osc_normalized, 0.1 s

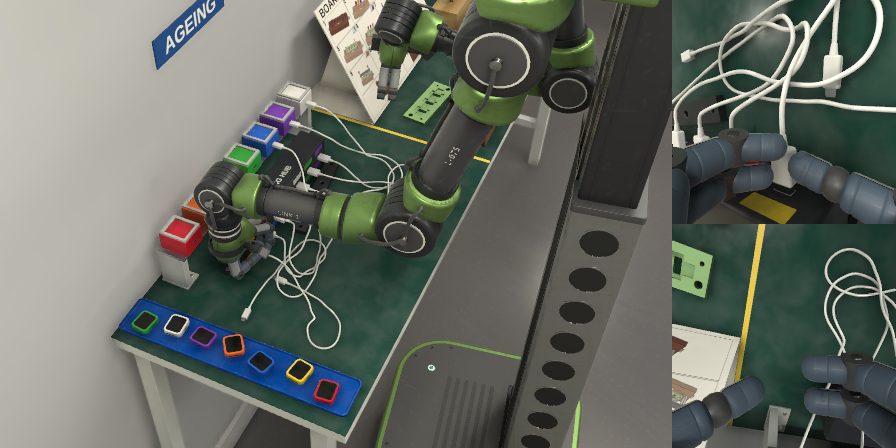R 337 -288 157, 8 1 -100, -15 99 0, 23, tips 0 -21 129, 12 19 130, -12 19 130. L 485 129 38, -26 -52 -81, 28 76 -58, 4, tips 0 11 128, 12 -7 129, -12 -13 132. Base. Camera 36 1174 1292, 19 -67 -72, -96 -27 0

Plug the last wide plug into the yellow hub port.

[-0.001, 0.002, 0.001, 0.000, 0.000, 0.000, 0.64, 0.000, 0.000, 0.000, 0.000, 0.000, 0.000, 0.000, 0.000, 0.000, 0.000, 0.000, 0.000, 0.000, 0.000, 0.000, 1.00, 0.000, 0.000, 0.000, 0.000, 0.000, 0.000, 0.000, 0.000, 0.000, 0.000, 0.000, 0.000]
